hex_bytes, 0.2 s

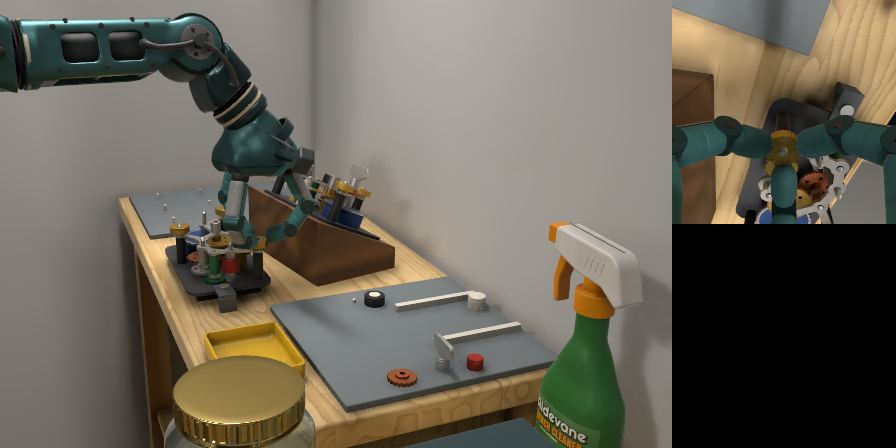R -93 315 848, 0 100 0, -98 0 -19, 20, tips 0 -18 136, 16 9 137, -16 9 136. Base. Camera 379, 0 32 95, 100 -1 0

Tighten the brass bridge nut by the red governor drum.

80080780E802802AEBF908007DD8017D47EE80281B7F0802800800800
